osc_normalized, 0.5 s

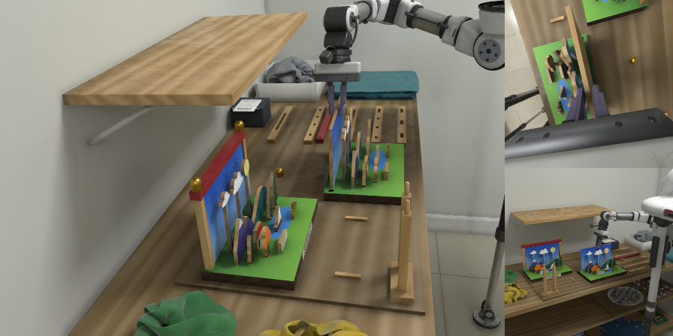R 638 215 190, -1 27 -96, 100 3 0, 16. Base. Camera 465 1376 635, 30 -84 -45, -95 -29 -9

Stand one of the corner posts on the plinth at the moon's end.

[-0.174, 0.398, 0.263, -0.050, 0.002, 0.000, 0.35, 0.000, 0.000, 0.000]
